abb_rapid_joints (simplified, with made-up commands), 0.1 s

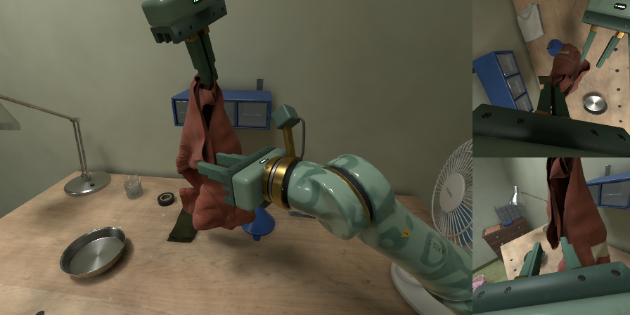R joints 71 18 -54 123 -161 65 17, 471 96 1217, 52 84 -16, 85 -53 1, 34. L joints 146 21 -104 68 156 -109 143, 536 115 1356, 36 -15 -92, -80 46 -39, 4. Torso joints 326. Base. Head 8 27. Camera 161 13 1392, 88 13 -46, 14 -99 0
T_ROB_R: MoveAbsJ [71.2,18.2,-53.8,122.6,-160.8,65.2,16.8], v10, fine, tool0;
T_ROB_R: g_MoveTo 34.1;
T_ROB_L: MoveAbsJ [146.0,21.4,-104.1,68.0,156.2,-109.4,143.0], v10, fine, tool0;
T_ROB_L: g_MoveTo 3.8;
Set_torso [326.3];
Set_base [0.0,0.0,0.0];
Set_head [8.1,27.1];

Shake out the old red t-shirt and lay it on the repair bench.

T_ROB_R: MoveAbsJ [74.0,16.3,-55.0,119.5,-160.1,67.5,16.2], v150, fine, tool0;
Set_base [-0.1,0.2,0.0];
Set_head [7.9,27.0];
